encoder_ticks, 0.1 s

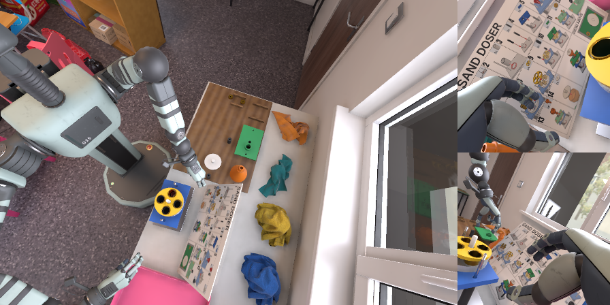R joints 106 54 38 71 -38 -61 -52, 534 -239 1006, -15 64 -75, 48 71 51, 50, tips 13 8 105, 20 71 105, 5 71 105, -8 34 55. L joints 139 4 14 119 7 16 -5, 505 121 931, -1 -6 -100, -99 16 0, 48, tips 13 -12 105, 20 -75 106, 5 -70 105, -8 -34 55. Torso joints 728. Base. Camera 677 -5 1829, -14 33 -93, 79 60 10
3256,2660,2476,2858,1617,1350,1461,50,13,8,105,20,71,105,5,71,105,-8,34,55,3632,2098,2210,3404,2122,2228,1996,48,13,-12,105,20,-75,106,5,-70,105,-8,-34,55,728,0,0,2048

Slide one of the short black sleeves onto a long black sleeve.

3257,2661,2476,2858,1617,1350,1460,50,13,8,105,20,71,105,5,71,105,-8,34,55,3559,2111,2165,3384,2124,2290,1987,38,13,-15,105,20,-65,106,5,-65,105,-8,-34,55,728,0,0,2048
